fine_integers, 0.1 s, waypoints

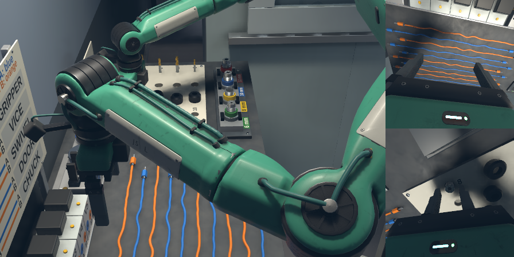R 655 -282 916, 1 0 -100, -25 -97 0, 38. L 618 296 1117, 0 0 -100, 0 -100 0, 110. Base. Camera 456 890 1676, 2 -81 -59, -100 -1 -2
65534,-28209,91639,31159,-3988,90,3803,61846,29609,111726,31413,2,-29,11000,0,0,0

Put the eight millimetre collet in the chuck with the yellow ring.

65553,-28170,90842,31224,-3905,62,3803,61883,29592,111713,31411,0,-17,11000,3,-2,-4
